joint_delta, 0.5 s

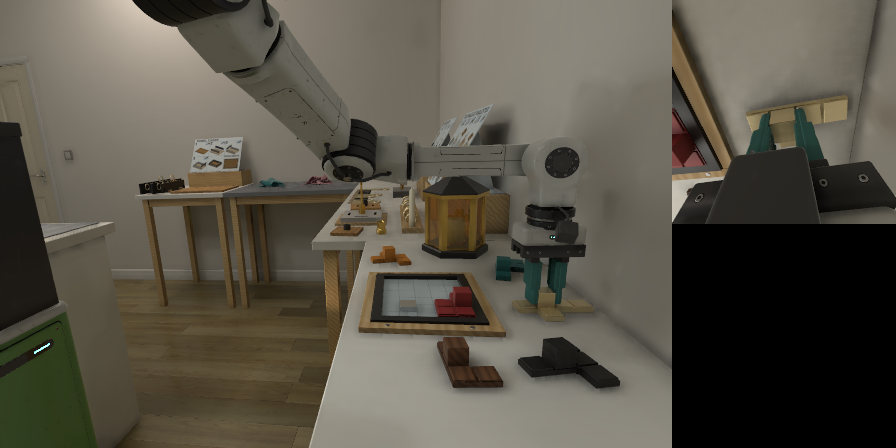R joints -73 55 83 78 -54 -89 -98, 780 230 28, 0 0 -100, 100 8 0, 26. Torso joints 571. Base. Camera 544 -391 296, -18 96 -22, 98 17 -5

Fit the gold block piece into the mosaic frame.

R455527482589473430486474 B500500500
